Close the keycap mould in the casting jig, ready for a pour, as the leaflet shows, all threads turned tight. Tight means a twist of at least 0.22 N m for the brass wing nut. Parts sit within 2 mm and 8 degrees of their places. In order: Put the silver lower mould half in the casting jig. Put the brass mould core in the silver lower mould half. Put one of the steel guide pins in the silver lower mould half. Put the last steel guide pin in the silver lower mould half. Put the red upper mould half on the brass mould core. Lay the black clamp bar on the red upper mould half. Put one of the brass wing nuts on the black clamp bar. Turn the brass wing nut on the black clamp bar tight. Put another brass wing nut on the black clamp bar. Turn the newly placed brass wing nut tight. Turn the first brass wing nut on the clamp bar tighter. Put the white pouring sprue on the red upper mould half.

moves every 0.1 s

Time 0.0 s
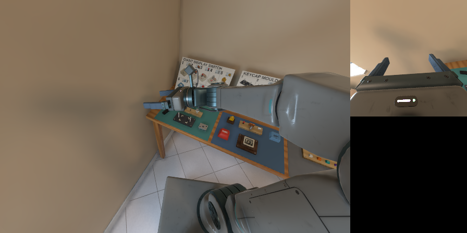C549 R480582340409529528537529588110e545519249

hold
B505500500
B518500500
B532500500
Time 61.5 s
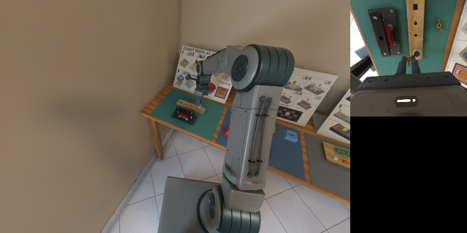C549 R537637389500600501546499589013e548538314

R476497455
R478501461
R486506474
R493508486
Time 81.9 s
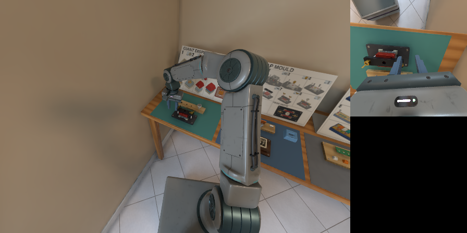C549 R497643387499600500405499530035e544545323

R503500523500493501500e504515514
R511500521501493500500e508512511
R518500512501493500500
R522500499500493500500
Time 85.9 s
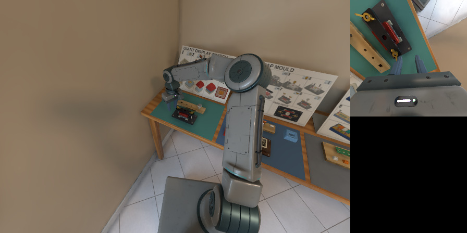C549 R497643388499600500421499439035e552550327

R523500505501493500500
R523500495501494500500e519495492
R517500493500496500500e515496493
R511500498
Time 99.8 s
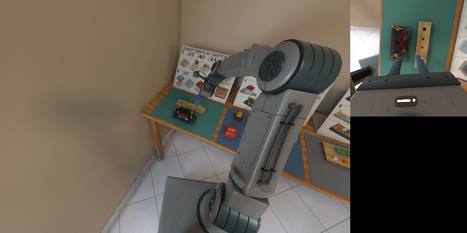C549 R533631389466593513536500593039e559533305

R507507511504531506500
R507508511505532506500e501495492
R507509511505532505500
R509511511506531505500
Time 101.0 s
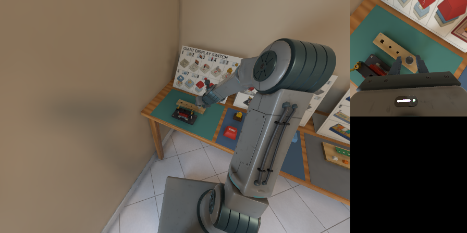C549 R541644398488581557598500520039e555533305

hold
hold
hold
hold
R501503502
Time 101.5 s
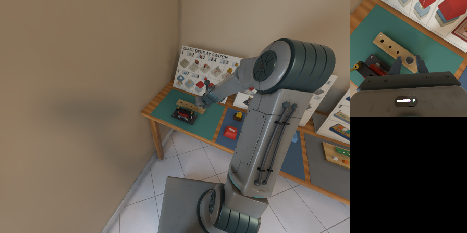C549 R541644398488581557598500521039e555533305

R501507504
R501509504
R500508503
R500506501
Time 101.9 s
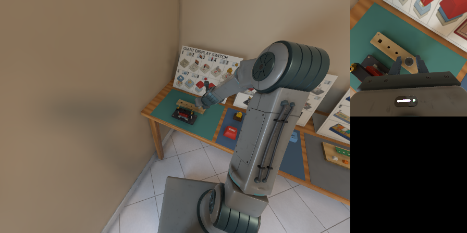C549 R541648400488581557598500521039e557535308

hold
hold
hold
R500500500500500500482
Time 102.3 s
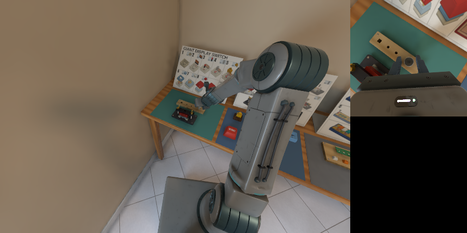C549 R541648400488581557598500521037e557535308

hold
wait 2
R501500500500500500494
hold
R500500500
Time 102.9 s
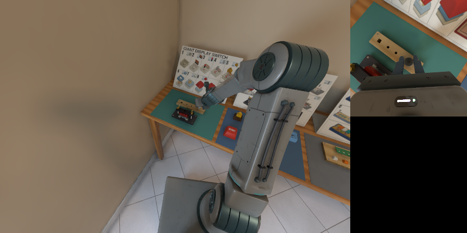C549 R542648400488581557598500521025e558535308

hold
hold
R500490500
R499480499
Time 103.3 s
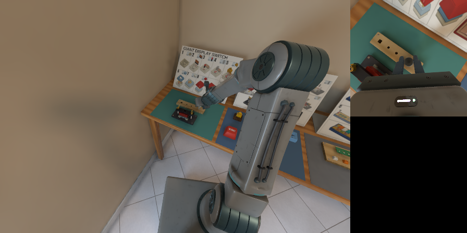C549 R541646400488581557598500521025e557535308

R491471494
R480469488
R466472480
R457477475
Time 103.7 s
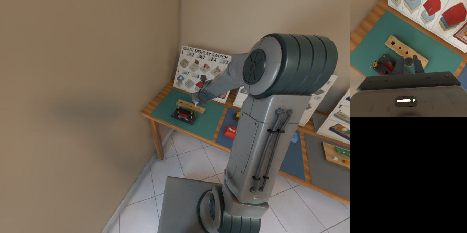C549 R532634394488581557598500521025e546528298

R454486472
R457493474
R469502482
R482508490
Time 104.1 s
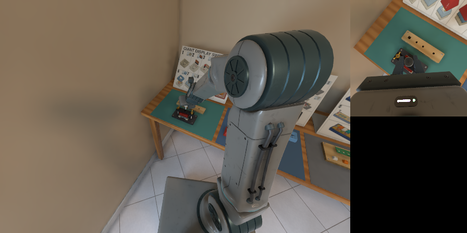C549 R517632386488581557598500520025e534524289

R494509497
R498505499
R500502500
R500501500
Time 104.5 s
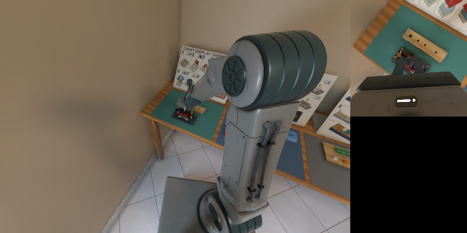C549 R516634385488581557598500521025e533525290

hold
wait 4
R501500500
R502500500499501499500
R502501501
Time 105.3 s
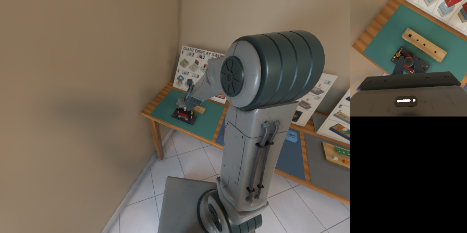C549 R516634385489582557598500520025e532525290

R500503501
R501505500
R501506500
R500506500
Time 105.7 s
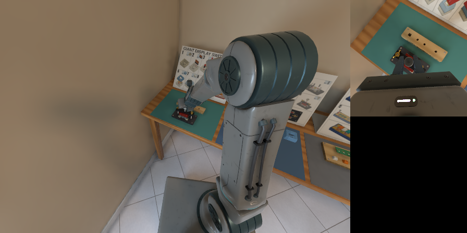C549 R516636385489582557598500520025e532526291

R500506500
R500506499
R500506499
R500505500
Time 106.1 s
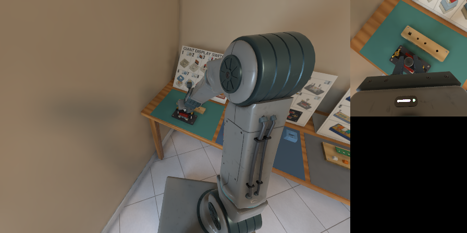C549 R516639385489582557598500520025e533526293

R500504500
hold
hold
R500501500500500500510
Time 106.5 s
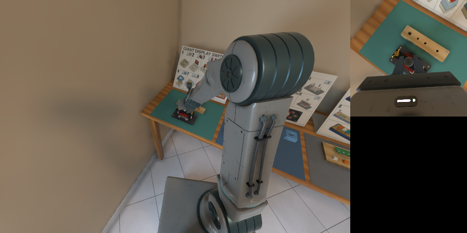C549 R516639385489581557598500520025e534526294

R500499500500500500507
R500492500
R501482499
R502471493
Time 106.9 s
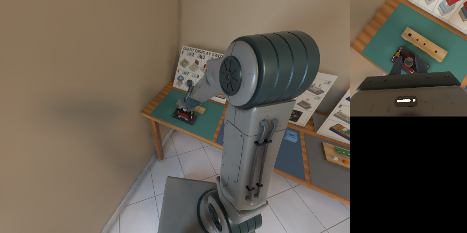C549 R517635385489581557598500520034e533525291

R503464486
R505463475500500499500
R506470470
R506481475
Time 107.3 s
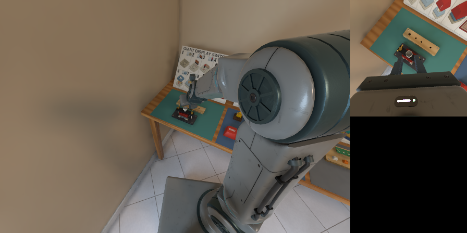C549 R518621375489581557598499520032e533521274

R505491485
R503495491
R501496493499500500538
R501497495e501500493
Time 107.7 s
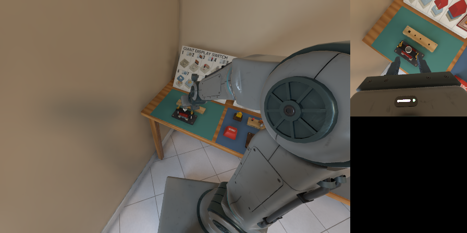C549 R519619371489582557598500520062e538519268

R501499497e498500496
hold
R500499500
hold
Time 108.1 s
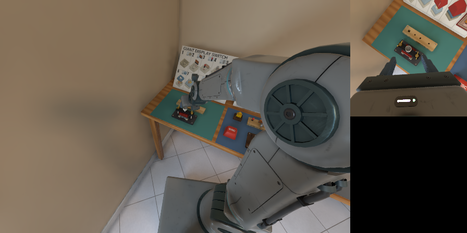C549 R519619371489582556598500520070e537519267

hold
hold
hold
hold
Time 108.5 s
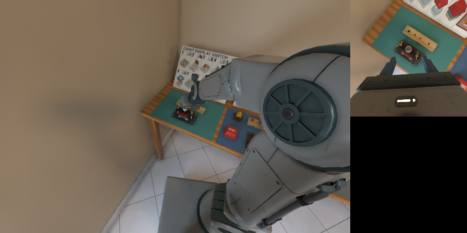C549 R519619371489582556598500520070e537519267

hold
hold
hold
hold
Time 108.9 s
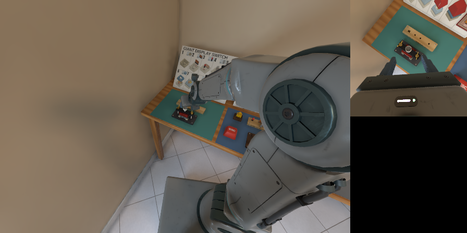C549 R519619371489582556598500520070e537519267

done
